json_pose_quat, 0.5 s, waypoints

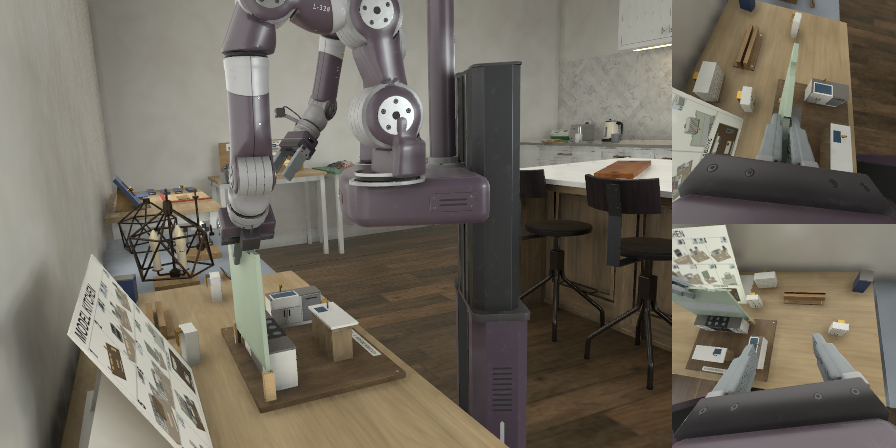R 323 -262 1156, 51 44 -74, 65 -76 0, 77. L 341 118 1039, 29 -62 -73, -91 -42 0, 12. Base. Camera 88 1094 1276, 7 -98 -19, -100 -6 -5
{"right": {"position": [0.323, -0.262, 1.156], "rotation": [0.125, -0.876, -0.321, -0.337], "gripper": 0.077}, "left": {"position": [0.341, 0.118, 1.039], "rotation": [0.198, 0.785, -0.499, 0.309], "gripper": 0.012}, "base": [0.000, 0.000, 0.000]}

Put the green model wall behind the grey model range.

{"right": {"gripper": 0.076}, "left": {"position": [0.339, 0.123, 1.031], "rotation": [0.204, 0.783, -0.496, 0.315], "gripper": 0.000}}
